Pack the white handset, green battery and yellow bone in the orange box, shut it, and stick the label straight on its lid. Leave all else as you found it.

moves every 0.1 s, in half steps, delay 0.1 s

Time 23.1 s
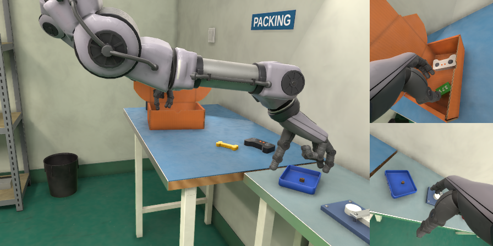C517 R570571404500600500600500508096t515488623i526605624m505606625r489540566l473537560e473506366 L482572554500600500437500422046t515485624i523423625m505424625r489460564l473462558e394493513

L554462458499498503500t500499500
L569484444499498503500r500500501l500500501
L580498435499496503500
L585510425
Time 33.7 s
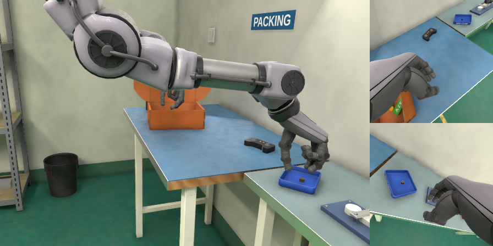C517 R570571404500600500600500508033t515523624i523571625m505571625r489540566l473538560e473506366 L489563512473589462405469495023t515472625i522435625m505435625r489460566l473462559e401487522

L497498441471548471500
L497498441470548474500
L500498442470548474500
L500498439471548471500
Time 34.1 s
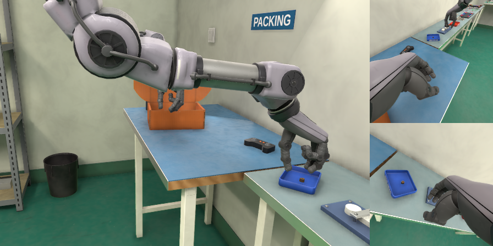C517 R570571404500600500600500508033t515523624i523571625m505571625r489540566l473538560e473506366 L488562499474585454406489532023t515472625i522435625m505435625r489460566l473462559e403487522

L496498439472544470500
L492496441475536466500
L489492443474528462500
L483490445476516456500
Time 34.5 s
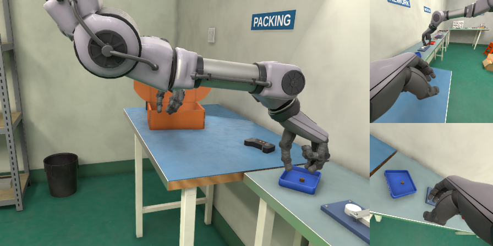C517 R570571404500600500600500508033t515523624i523571625m505571625r489540566l473538560e473506366 L487561485480580444422522559023t515472625i522435625m505435625r489460566l473462559e407495516

L478488448477506451500
L474488450475500447500
L474486450476498445500
L476486449476496445500
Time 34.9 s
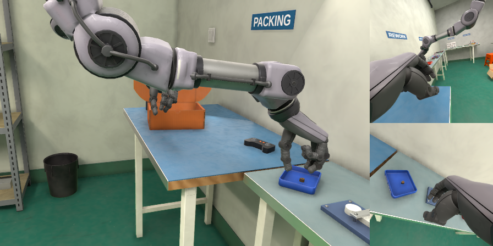C517 R570571404500600500600500508033t515523624i523571625m505571625r489540566l473538560e473506366 L483558476503574433435553555023t515472625i522435625m505435625r489460566l473462559e402494516

L475486447475496443500
L476488449473496444500
L479490450475496447500
L482492455479498454500
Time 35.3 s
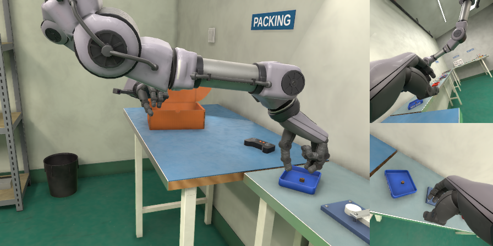C517 R570571404500600500600500508033t515523624i523571625m505571625r489540566l473538560e473506366 L479554463534551421465585539023t515472625i522435625m505435625r489460566l473462559e396500507

L485494464484498463500
L491494477489500474500
L493496485493500485500
hold
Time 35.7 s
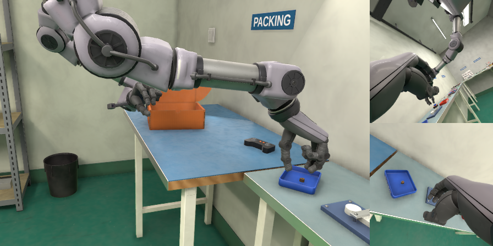C517 R570571404500600500600500508033t515523624i523571625m505571625r489540566l473538560e473506366 L477553458543537418482593532023t515472625i522435625m505435625r489460566l473462559e396505501

L499500498499500498500
hold
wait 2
R503502498501502497500
R509502492503504493500
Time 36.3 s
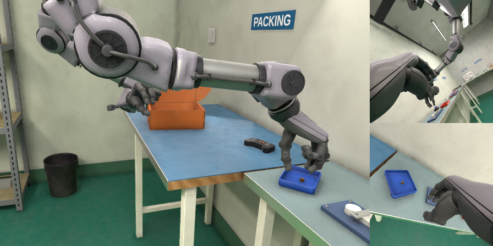C517 R570571404500600500600500508033t515523624i523571625m505571625r489540566l473538560e473506366 L477552457544535417483594531023t515472625i522435625m505435625r489460566l473462559e397505500

R517504485504508488500
R525504480506512482500
R530506477507514477500
R533504473511514472500
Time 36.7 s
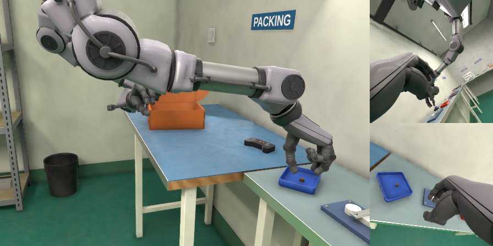C517 R573572401508600502600492502033t515523624i523571625m505571625r489540566l473538560e473506365 L477552457544535417483594531023t515472625i522435625m505435625r489460566l473462559e397505500

R535502469515514467500
R536498467519512465500
R534494468521510461500
R531488470526506458500
